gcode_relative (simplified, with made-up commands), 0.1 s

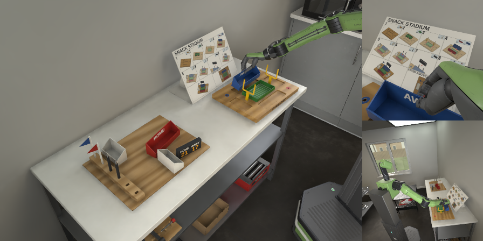R 401 -660 975, 46 2 -89, 51 -83 24, 0, tips 15 41 124, 21 53 125, 4 51 125, -13 48 121. Base. Camera 1278 631 1917, -27 -71 -65, -93 36 0

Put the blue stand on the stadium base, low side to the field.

G4 P0
